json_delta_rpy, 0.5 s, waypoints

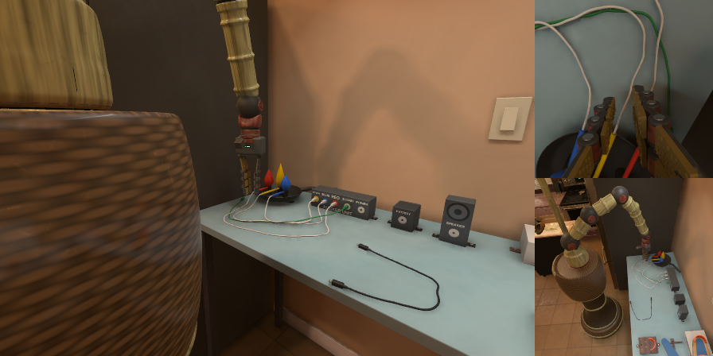R 605 109 76, 0 -1 -100, -24 97 -1, 21. Base. Camera -72 -387 322, 82 52 -24, 54 -84 0

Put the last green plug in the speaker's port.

{"arm": {"position": {"x": 32.9, "y": 80.1, "z": -17.1}, "rotation": {"roll": 0.6, "pitch": 0.1, "yaw": 5.5}}, "base": {"forward": -0.1, "left": 0.0, "turn_left": 0.0}}
